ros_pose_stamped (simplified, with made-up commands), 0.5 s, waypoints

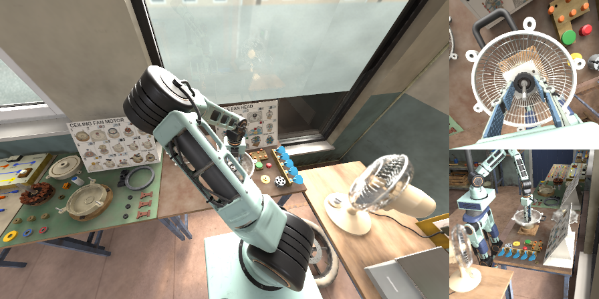R 441 -5 136, 0 0 -100, -17 -98 0, 51. Base. Camera -3 120 788, 65 -12 -75, -18 -98 0
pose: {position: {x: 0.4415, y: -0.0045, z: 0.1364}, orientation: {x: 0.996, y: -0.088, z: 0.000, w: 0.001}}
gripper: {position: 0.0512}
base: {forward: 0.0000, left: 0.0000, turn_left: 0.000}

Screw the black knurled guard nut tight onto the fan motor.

pose: {position: {x: 0.4417, y: -0.0043, z: 0.1384}, orientation: {x: 0.996, y: 0.087, z: -0.001, w: 0.001}}
gripper: {position: 0.0614}
base: {forward: -0.0002, left: 0.0003, turn_left: 0.000}
